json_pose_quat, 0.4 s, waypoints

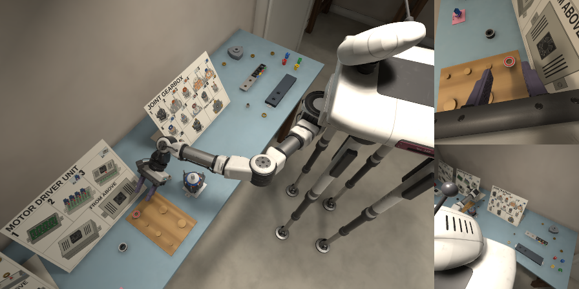R 791 505 960, 22 75 -62, 96 -28 0, 48. Base. Camera 371 776 1968, 19 -49 -85, -94 -35 -1
{"arm": {"position": [0.791, 0.505, 0.960], "rotation": [0.260, -0.722, -0.540, -0.346], "gripper": 0.048}, "base": [0.000, 0.000, 0.000]}

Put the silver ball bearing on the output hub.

{"arm": {"position": [0.799, 0.542, 0.904], "rotation": [0.242, -0.747, -0.505, -0.359]}}
